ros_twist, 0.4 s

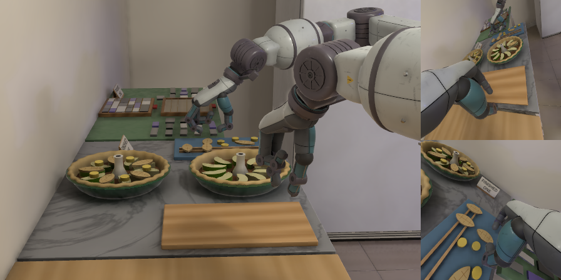R 730 -471 40, 0 0 -100, 100 3 0, 24, tips 24 27 133, 25 88 135, 9 54 92. L 637 180 146, 0 0 -100, -49 87 0, 14, tips 21 -34 153, 23 -83 155, 8 -54 93. Camera 825 1078 513, -6 -95 -30, -100 6 0

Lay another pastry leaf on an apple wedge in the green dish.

right_twist: {linear: {x: 0.043, y: 0.060, z: 0.005}, angular: {x: -0.02, y: 0.02, z: -0.18}}
right_gripper: {position: 0.021}
right_thumb: {thumb_x: 0.000, thumb_y: 0.004, thumb_z: -0.001}
right_index: {index_x: 0.001, index_y: -0.007, index_z: -0.002}
right_middle: {middle_x: 0.000, middle_y: 0.000, middle_z: 0.003}
left_twist: {linear: {x: 0.000, y: 0.000, z: 0.000}, angular: {x: 0.00, y: 0.00, z: 0.00}}
left_gripper: {position: 0.014}
left_thumb: {thumb_x: 0.000, thumb_y: 0.000, thumb_z: 0.000}
left_index: {index_x: 0.000, index_y: 0.000, index_z: 0.000}
left_middle: {middle_x: 0.000, middle_y: 0.000, middle_z: 0.000}
